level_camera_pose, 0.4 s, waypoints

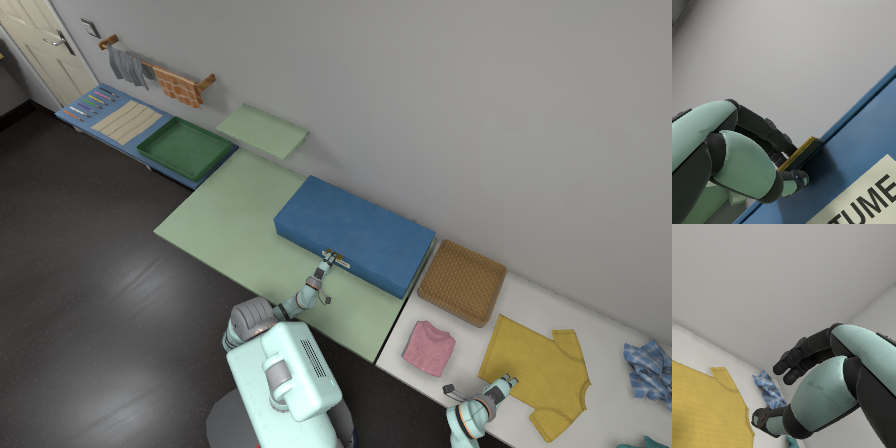R 452 1073 191, 43 87 25, 75 -50 43, 35, tips 12 16 105, 18 63 106, 3 63 105. L 0 1274 696, 47 34 81, -17 94 -29, 12, tips 13 -28 104, 18 -53 106, 3 -53 106. Base. Camera 1385, 0 83 56, 100 -1 0
R613768298543587525575450543035t500500500i500500500m500500500 L500819424547534581483594471012t500500500i500500500m500500500 B500500500

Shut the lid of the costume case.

R613768298542587525575451544045t500494500i500506500m500506500 L499819424547534581483594471021t500507500i499497498m500497498
